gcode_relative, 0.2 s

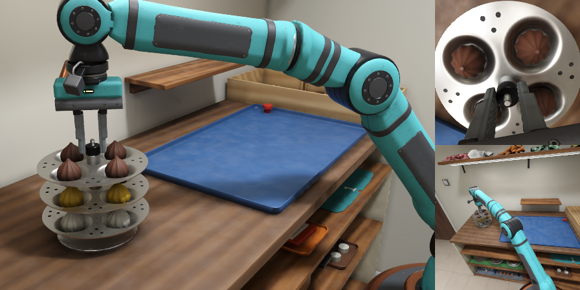R 524 795 176, 0 0 -100, 56 83 0, 25. Camera -189 1239 492, 63 -69 -35, -73 -69 3

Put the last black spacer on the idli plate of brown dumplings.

G91 G1 X0.0 Y0.0 Z0.0 A0.0 B0.0 C0.0 S15.0
